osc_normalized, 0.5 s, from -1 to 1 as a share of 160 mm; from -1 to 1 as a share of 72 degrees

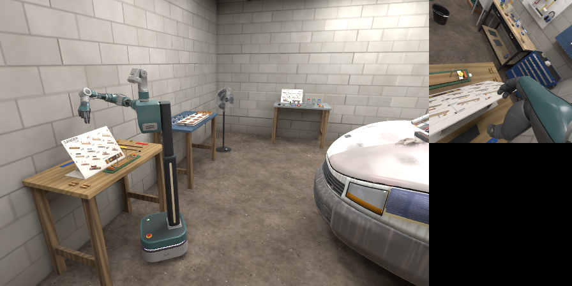R 479 -151 346, 5 1 -100, -3 100 1, 64, tips 15 8 124, 24 86 126, 7 86 126, -10 40 66, -21 39 60. Base. Camera 64 1782 768, -28 -90 -33, -96 30 0

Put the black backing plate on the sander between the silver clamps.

[0.187, -0.315, -0.134, -0.002, -0.004, 0.235, -0.33, 0.000, 0.000, 0.000, 0.000, 0.000, 0.000, 0.000, 0.000, 0.000, 0.000, 0.000, 0.000, 0.000, 0.000, 0.000, 0.000, 0.000, 0.000]
